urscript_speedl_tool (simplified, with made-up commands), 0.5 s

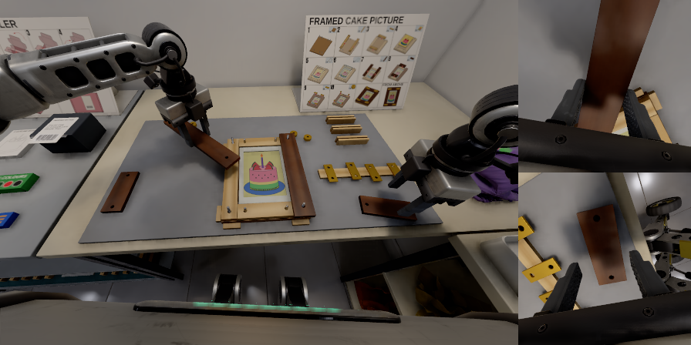R 314 339 187, 0 100 0, -16 0 -99, 60. L -169 321 366, 0 100 0, 64 0 76, 47. Base. Head 2 53. Camera 407, 0 80 60, 100 0 0

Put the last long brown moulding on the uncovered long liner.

right: speedl(in_tool([0.000, 0.000, 0.000, 0.00, 0.00, 0.00]), a=5)
right: rq_move(115)
left: speedl(in_tool([-0.108, -0.001, 0.001, 0.00, 0.01, 0.70]), a=5)
left: rq_move(168)
set_base([0.000, 0.000, 0.000])
set_head([0.00, 0.00])
